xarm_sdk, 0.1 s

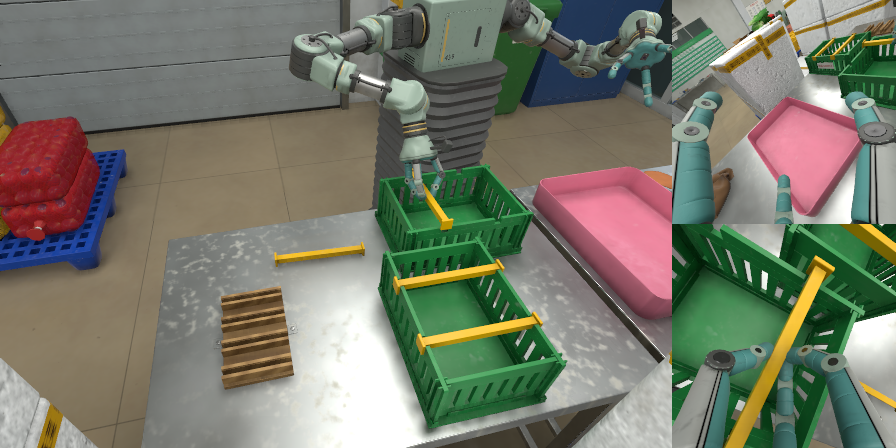R 511 -351 148, 53 -2 -85, -16 -99 -7, 10, tips 0 -21 146, 8 5 144, -6 5 144. L 521 284 358, 73 -62 -29, -64 -77 2, 142, tips 0 82 147, 71 -41 147, -71 -41 147. Base. Camera 1189 -857 776, -70 27 -67, 37 93 -1
right.set_servo_cartesian([510.8, -351.2, 147.7, -175.2, -31.5, -11.5])
right.set_gripper_position(57)
right.move_thumb(0.0, -21.2, 146.2)
right.move_index(8.2, 5.0, 144.0)
right.move_middle(-5.5, 5.0, 144.5)
left.set_servo_cartesian([520.6, 283.7, 357.7, 176.3, -73.3, -36.4])
left.set_gripper_position(850)
left.move_thumb(0.0, 82.0, 146.6)
left.move_index(71.1, -41.0, 146.5)
left.move_middle(-71.1, -41.0, 146.5)
base.move(0.0, 0.0, 0.0)

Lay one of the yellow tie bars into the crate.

right.set_servo_cartesian([511.3, -351.1, 138.1, -175.2, -28.4, -11.5])
right.set_gripper_position(0)
right.move_thumb(0.0, -2.3, 136.5)
right.move_index(7.0, -4.8, 140.9)
right.move_middle(-1.4, -8.9, 138.4)
left.set_servo_cartesian([521.3, 283.7, 357.4, 176.3, -73.3, -36.4])
base.move(0.2, 0.1, 0.0)
